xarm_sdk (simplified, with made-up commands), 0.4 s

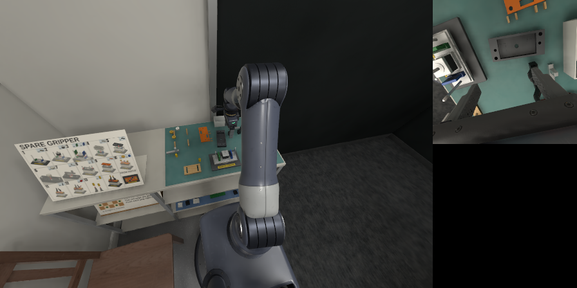R 558 -56 132, -1 0 -100, 100 -4 -1, 89. Base. Head -13 52. Camera 15 151 732, 60 -15 -79, -23 -97 1
arm.set_servo_cartesian([558.1, -55.8, 131.9, -179.7, -0.1, 87.8])
arm.set_gripper_position(690)
base.move(0.0, 0.0, 0.0)
head.move(-13.2, 51.9)

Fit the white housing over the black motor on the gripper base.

arm.set_servo_cartesian([673.0, -69.1, 110.9, -180.2, -0.2, 85.9])
base.move(0.1, 0.2, 0.0)
